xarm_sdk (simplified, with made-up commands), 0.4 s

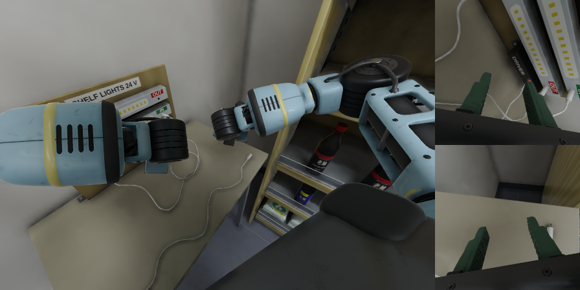R 580 -319 100, 48 -48 -73, -69 -73 3, 55. L 557 -19 165, 69 19 -70, 70 -40 59, 46. Base. Camera 186 -39 499, 65 -34 -68, -47 -88 0
right.set_servo_cartesian([579.6, -318.9, 100.0, 177.8, -42.9, -41.9])
right.set_gripper_position(423)
left.set_servo_cartesian([557.2, -19.0, 165.3, 139.8, -23.9, 79.5])
left.set_gripper_position(357)
base.move(0.0, 0.0, 0.0)

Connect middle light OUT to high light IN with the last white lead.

right.set_servo_cartesian([532.8, -349.3, 81.5, 179.5, -42.5, -59.2])
left.set_servo_cartesian([489.6, 19.2, 140.3, 150.5, -26.2, 89.2])
left.set_gripper_position(358)
